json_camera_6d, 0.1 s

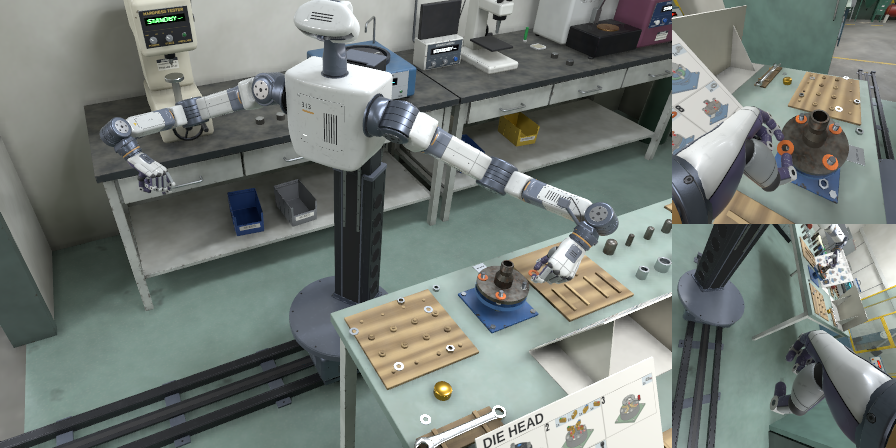R -563 -91 1655, -4 92 40, 98 11 -14, 22, tips 16 21 107, 17 72 108, 7 44 74, -10 40 66, -22 39 60. L 529 136 1414, -49 51 70, 44 -56 71, 12, tips 17 -28 107, 18 -65 108, 6 -44 64, -10 -42 58, -22 -41 52. Base. Camera 1906, -1 -79 -61
{"right": {"position": [-0.563, -0.091, 1.655], "rotation": [0.174, -0.385, 0.906, 0.984, 0.108, -0.143], "gripper": 0.022, "thumb": [0.016, 0.021, 0.107], "index": [0.017, 0.072, 0.108], "middle": [0.007, 0.044, 0.074], "ring": [-0.010, 0.040, 0.066], "little": [-0.022, 0.039, 0.060]}, "left": {"position": [0.529, 0.136, 1.414], "rotation": [-0.755, -0.654, -0.048, 0.436, -0.555, 0.708], "gripper": 0.012, "thumb": [0.017, -0.028, 0.107], "index": [0.018, -0.065, 0.108], "middle": [0.006, -0.044, 0.064], "ring": [-0.010, -0.042, 0.058], "little": [-0.022, -0.041, 0.052]}, "base": [0.000, 0.000, 0.000]}

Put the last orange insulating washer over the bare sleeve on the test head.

{"right": {"position": [-0.563, -0.091, 1.654], "rotation": [0.174, -0.386, 0.906, 0.984, 0.108, -0.143], "gripper": 0.022, "thumb": [0.016, 0.022, 0.107], "index": [0.017, 0.073, 0.108], "middle": [0.007, 0.044, 0.074], "ring": [-0.010, 0.040, 0.066], "little": [-0.021, 0.039, 0.060]}, "left": {"position": [0.510, 0.154, 1.416], "rotation": [-0.780, -0.618, -0.101, 0.356, -0.571, 0.740], "gripper": 0.000, "thumb": [0.017, -0.033, 0.105], "index": [0.019, -0.059, 0.106], "middle": [0.006, -0.044, 0.063], "ring": [-0.010, -0.043, 0.056], "little": [-0.021, -0.042, 0.052]}, "base": [0.000, 0.000, 0.000]}
